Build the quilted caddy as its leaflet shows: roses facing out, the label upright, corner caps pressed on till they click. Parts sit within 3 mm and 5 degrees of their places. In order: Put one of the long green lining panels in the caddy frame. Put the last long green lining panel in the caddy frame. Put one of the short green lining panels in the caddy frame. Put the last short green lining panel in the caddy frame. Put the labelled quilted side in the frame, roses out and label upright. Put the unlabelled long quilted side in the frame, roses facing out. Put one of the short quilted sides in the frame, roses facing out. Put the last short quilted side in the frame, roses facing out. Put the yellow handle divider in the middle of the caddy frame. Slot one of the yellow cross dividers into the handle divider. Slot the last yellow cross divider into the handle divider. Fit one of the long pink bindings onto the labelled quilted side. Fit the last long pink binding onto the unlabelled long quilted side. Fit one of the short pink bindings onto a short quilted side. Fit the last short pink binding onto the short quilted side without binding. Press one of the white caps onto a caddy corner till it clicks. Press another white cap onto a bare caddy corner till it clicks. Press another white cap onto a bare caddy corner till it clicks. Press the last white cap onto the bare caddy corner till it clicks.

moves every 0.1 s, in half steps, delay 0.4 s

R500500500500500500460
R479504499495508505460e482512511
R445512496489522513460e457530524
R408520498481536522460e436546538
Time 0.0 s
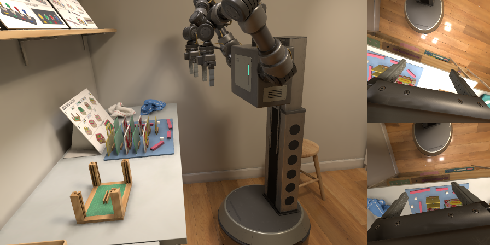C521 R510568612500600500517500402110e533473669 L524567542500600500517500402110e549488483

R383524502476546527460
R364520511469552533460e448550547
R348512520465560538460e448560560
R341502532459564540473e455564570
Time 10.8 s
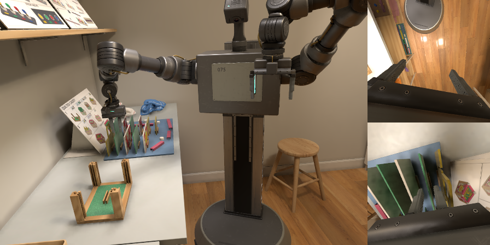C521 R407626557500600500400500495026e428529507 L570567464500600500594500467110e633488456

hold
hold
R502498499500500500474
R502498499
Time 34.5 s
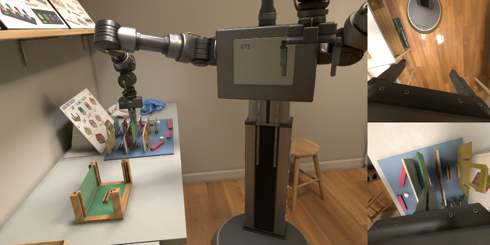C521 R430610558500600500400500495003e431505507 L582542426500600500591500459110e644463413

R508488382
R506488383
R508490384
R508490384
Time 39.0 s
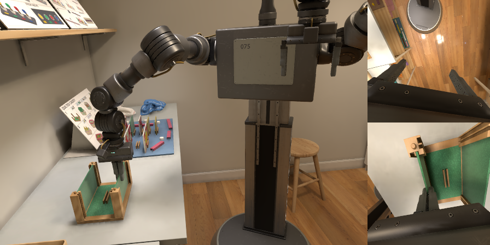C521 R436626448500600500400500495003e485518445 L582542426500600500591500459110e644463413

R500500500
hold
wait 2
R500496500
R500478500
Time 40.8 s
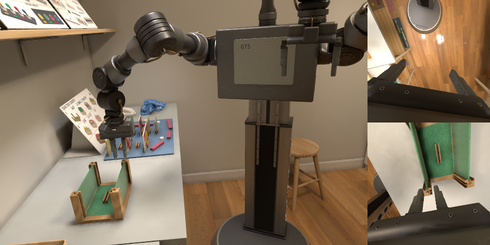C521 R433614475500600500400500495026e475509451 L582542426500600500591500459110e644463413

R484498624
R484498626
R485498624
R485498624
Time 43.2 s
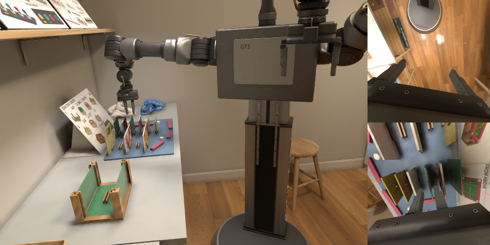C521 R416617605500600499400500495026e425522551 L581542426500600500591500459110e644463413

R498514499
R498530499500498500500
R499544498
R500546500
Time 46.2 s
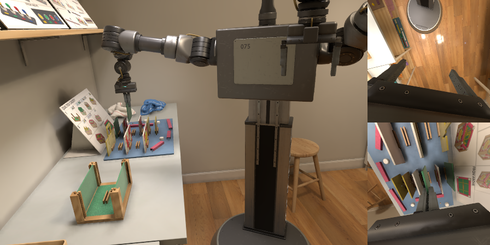C521 R416602597499600500400499500003e425510540 L582542426500600500591500459110e644463413

R503494396500540500500
R503494396499540498500
R503494396498542499500
R503494396500542500500
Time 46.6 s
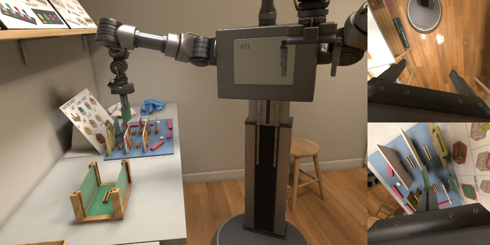C521 R417600575500600500403499525003e428504521 L581542426500600500591500459110e644463413

R503494394500542500500
R503492394500540500500
R503492394498540501500
R505494395498542501500
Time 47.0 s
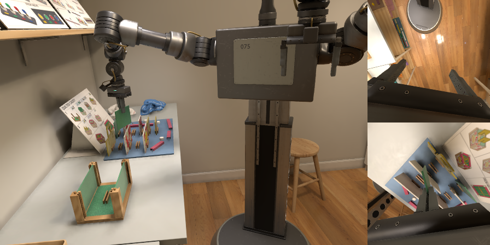C521 R418599555500600500414500551003e433500503 L581542426500600500591500459110e644463413

R503494396500542500500e552480432
R503494396500542500500
R503492394500540500500
R503492396500540500500e557498435
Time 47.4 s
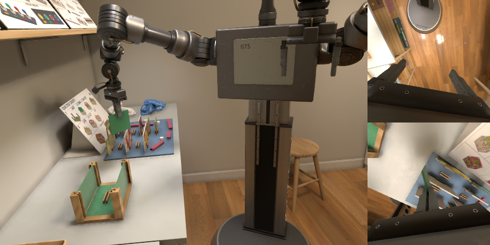C521 R418598534500600500431500572003e442497487 L582542426500600500591500459110e644463413

R503492394500542500500e558502439
R503494396498542501500e554498448
R503494396498542501500e553492457
R503494394498540501500e552490461
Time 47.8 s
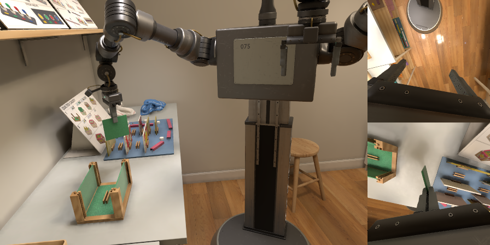C521 R419597516500600500451500587003e450494477 L581542426500600500591500459110e644463413

R504494389500536500500e551492466
R504500391500530500500
R503508404500520500500
R502520429498510501500
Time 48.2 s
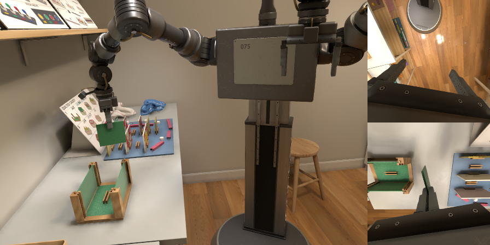C521 R419595493500600500480500598003e464493465 L582542426500600500591500459110e644463413

R501526458498504501500
R500524484
hold
R500502500
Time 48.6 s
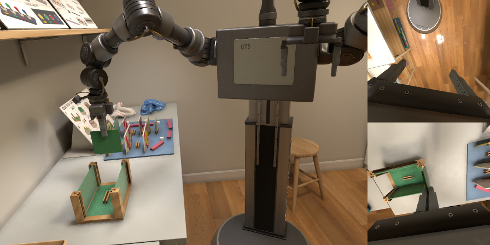C521 R420596476500600501495499600003e470493460 L582542426500600500591500459110e644463413

hold
hold
hold
R501508502
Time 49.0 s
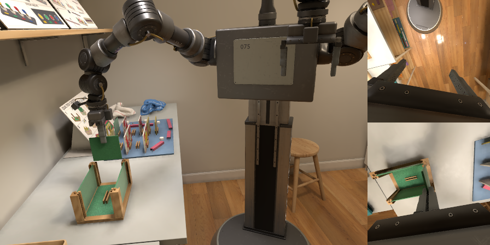C521 R420600472500600500496500600003e471497458 L581542426500600500591500459110e644463413

R501516502
R500520500
R498516499
R500510500
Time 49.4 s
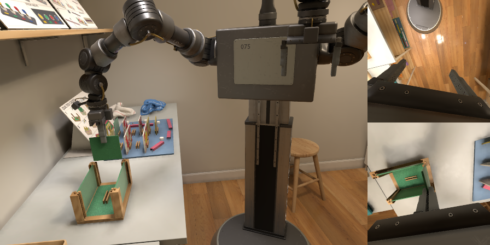C521 R420600472500600500496500600003e471497458 L582542426500600500591500459110e644463413

hold
hold
hold
R500518500
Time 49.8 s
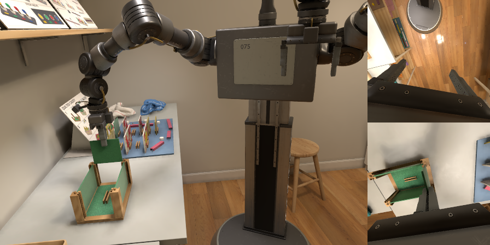C521 R420603472500600500495500600003e470499458 L582542426500600500591500459110e644463413

R500538500
R500564500
R498578501
R500582500
R500572500
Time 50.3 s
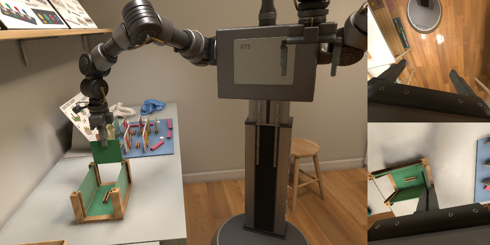C521 R420604472500600500495500600003e470500458 L582542426500600500591500459110e644463413

R500552500
R500536500
R500516500
hold
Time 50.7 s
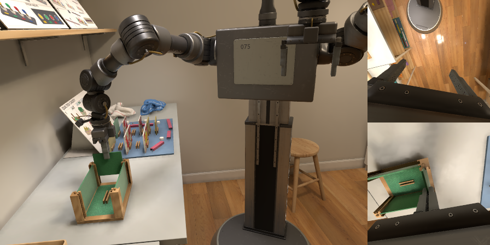C521 R420620472500600500496500600003e466514456 L581542426500600500591500459110e644463413

hold
R500500500500500500523
hold
hold
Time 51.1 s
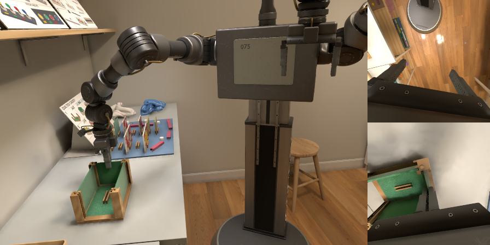C521 R420626472500600500496500600003e465517456 L582542426500600500591500459110e644463413

hold
R501496502
R502478501
R501458502e503462505
R499446511
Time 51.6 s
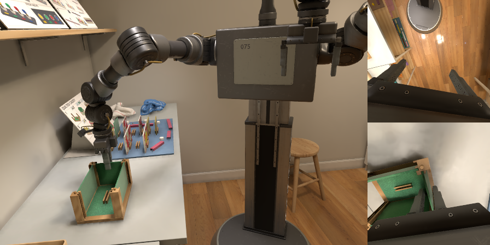C521 R420626472500600500496500600026e465518456 L582542426500600500591500459110e644463413

R495448528500498500500
R489460561500490500500
R481472590502480499500
R477484608502472499500
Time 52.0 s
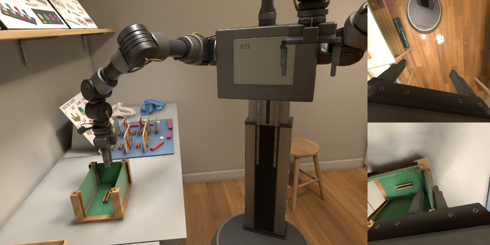C521 R420623472500600500495500600026e465514456 L581542426500600500591500459110e644463413

R476490612500464500500
R478494611499460498500
R479494609500460500500
R479494607500460500500
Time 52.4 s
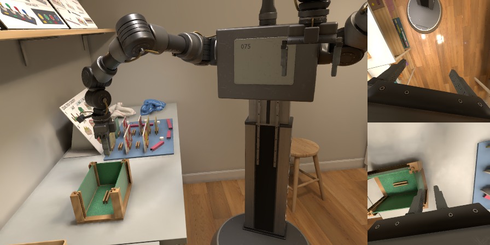C521 R417614485500600500487500599026e460508461 L582542426500600500591500459110e644463413

R479492607500458500500e444504562
R479492609502458499500
R479494609500458500500
R479494609500458500500
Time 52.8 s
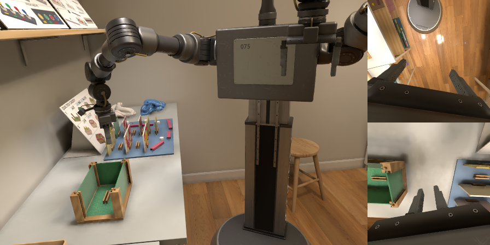C521 R413613504500600500465500593026e451510469 L581542426500600500591500459110e644463413

R479494609500458500500
R479492607500458500500
R479492607500460500500
R479494609500460500500
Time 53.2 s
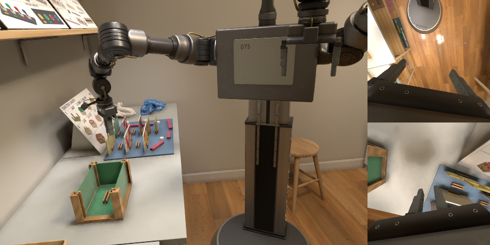C521 R409611528500600500437500578026e438513486 L582542426500600500591500459110e644463413

R479494609500460500500e468500596
R479494609501458502500e473488602
R479492607501458502500
R479492609500458500500
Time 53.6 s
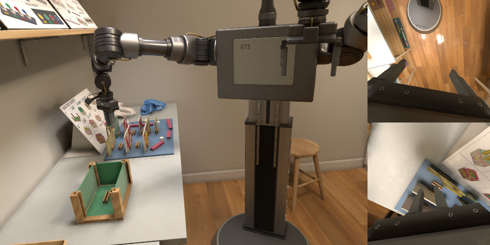C521 R405610549500600500418500557026e430516502 L581542426500600500591500459110e644463413

R477492610500460500500e489502604
R479494609500460500500e494502611
R479496607501460502500e499510606
R481500607501466502500e505518611
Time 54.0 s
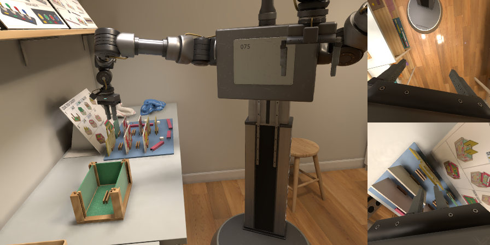C521 R401608570500600500405500532026e425515522 L582542426500600500591500459110e644463413

R480508596501474502500e511514603
R486528572500484500500
R490542542500492500500
R494544518
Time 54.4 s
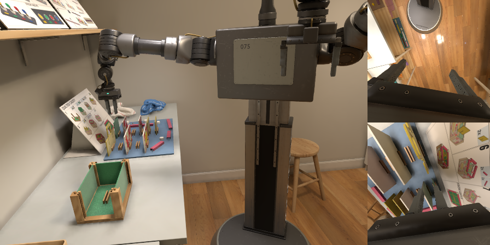C521 R396607591500600500400500505026e424517544 L581542426500600500591500459110e644463413

R497536505
R500520500502500501500
hold
hold
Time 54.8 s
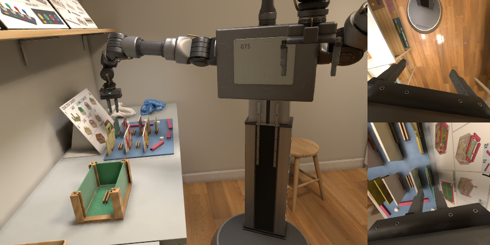C521 R394613604501600499400501495026e426522557 L582542426500600500591500459110e644463413

hold
hold
R500514500
R499530498
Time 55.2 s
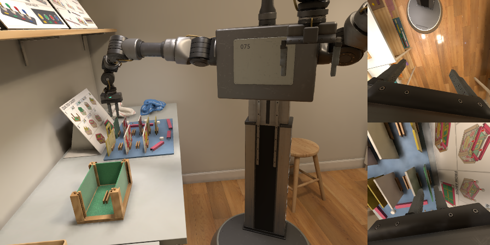C521 R394617604500600500400500495026e426523557 L582542426500600500591500459110e644463413

R499544498
R500546500
R498540501
R500528500
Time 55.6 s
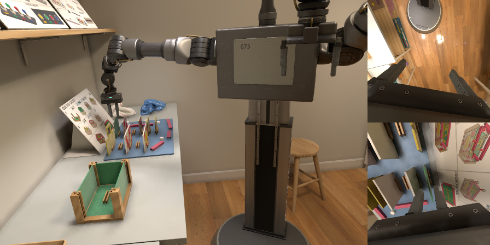C521 R394620604500600500400500495026e426524558 L582542426500600500591500459110e644463413

R500514500
hold
hold
hold
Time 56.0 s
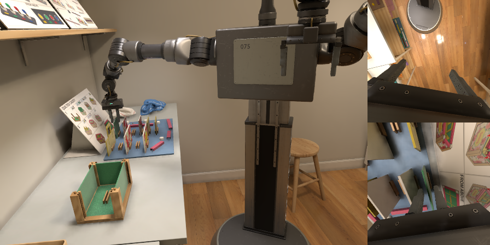C521 R393627604500600500400500495026e427527560 L581542426500600500591500459110e644463413

R500500500500500500474
hold
hold
hold
hold
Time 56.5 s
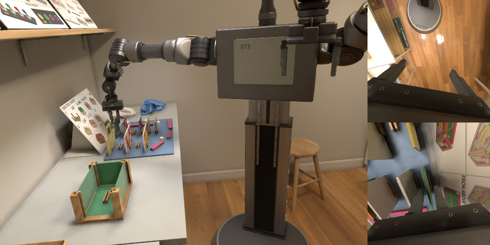C521 R394628604500600500400500495026e427527561 L582542426500600500591500459110e644463413

hold
R498486499
R498464499
R498432499
R498402499499500502500
